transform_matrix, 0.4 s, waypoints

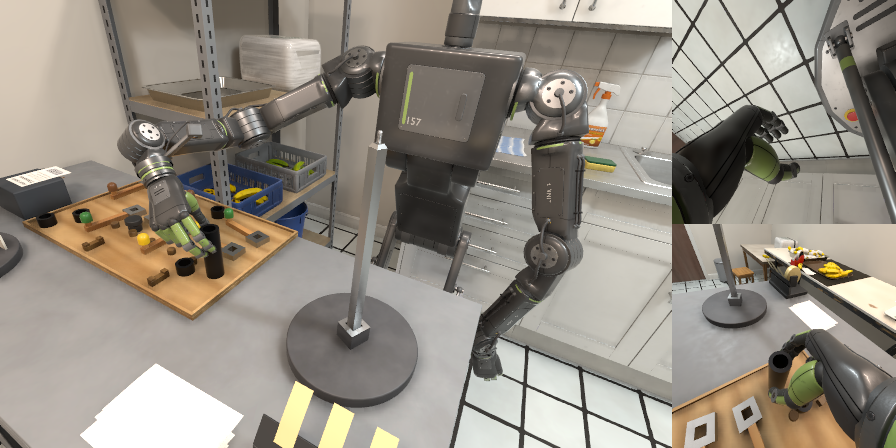R 517 -301 942, -31 38 -87, 76 65 1, 50, tips 14 14 124, 24 79 125, 6 79 125, -10 40 66, -22 39 59. L 44 282 462, -87 5 -49, -47 -40 79, 50, tips 15 -14 125, 21 -79 126, 4 -80 125, -12 -80 122, -28 -82 109. Base. Camera 904 159 1327, -77 -37 -51, -47 88 7
right matrix: -0.572 0.758 -0.314 0.517 0.656 0.652 0.379 -0.301 0.492 0.010 -0.870 0.942; gripper: 0.050; thumb: 0.014 0.014 0.124; index: 0.024 0.079 0.125; middle: 0.006 0.079 0.125; ring: -0.010 0.040 0.066; little: -0.022 0.039 0.059
left matrix: 0.160 -0.471 -0.868 0.044 -0.917 -0.395 0.046 0.282 -0.365 0.789 -0.495 0.462; gripper: 0.050; thumb: 0.015 -0.014 0.125; index: 0.021 -0.079 0.126; middle: 0.004 -0.080 0.125; ring: -0.012 -0.080 0.122; little: -0.028 -0.082 0.109
base: 0.000 0.000 0.000

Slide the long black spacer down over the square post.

right matrix: -0.572 0.758 -0.314 0.514 0.656 0.652 0.380 -0.298 0.492 0.011 -0.870 0.934; gripper: 0.038; thumb: 0.015 0.020 0.124; index: 0.024 0.073 0.125; middle: 0.006 0.072 0.125; little: -0.021 0.039 0.059
left matrix: 0.154 -0.480 -0.863 0.044 -0.920 -0.389 0.052 0.283 -0.361 0.786 -0.502 0.461; thumb: 0.015 -0.014 0.124; middle: 0.004 -0.079 0.125; ring: -0.012 -0.079 0.122
